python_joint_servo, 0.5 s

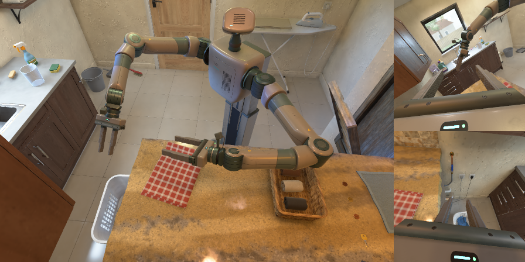R joints 109 17 -118 73 -86 33 29, 869 -6 156, 59 38 -71, 54 -84 0, 42. L joints 89 73 -85 109 -24 26 94, 651 246 279, 50 -86 -12, -83 -43 -35, 102. Torso joints 844. Camera 903 728 1013, -40 -50 -77, -77 63 -1
right.servo_j([1.909, 0.291, -2.059, 1.277, -1.499, 0.579, 0.504])
right.gripper.move(0.042)
left.servo_j([1.556, 1.271, -1.483, 1.909, -0.421, 0.450, 1.639])
left.gripper.move(0.102)
torso.move(0.844)

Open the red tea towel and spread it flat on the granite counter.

right.servo_j([1.909, 0.290, -2.060, 1.279, -1.501, 0.578, 0.507])
left.servo_j([1.730, 0.976, -1.640, 1.813, -0.990, 0.818, 1.757])
